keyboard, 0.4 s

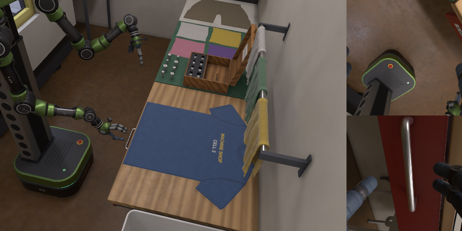R -184 1396 1181, 96 21 -20, 20 -98 -4, 69, tips 0 -43 146, 12 43 147, -12 43 147. L -146 1146 1648, 0 100 0, 54 0 -84, 126, tips 0 75 145, 12 -74 147, -12 -74 147. Base. Camera 2128, 6 71 70, 100 -9 0

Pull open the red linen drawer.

R> d35 r1 s8 x25 thumb 0 12 -2 index 0 -8 -2 middle 0 -8 -2
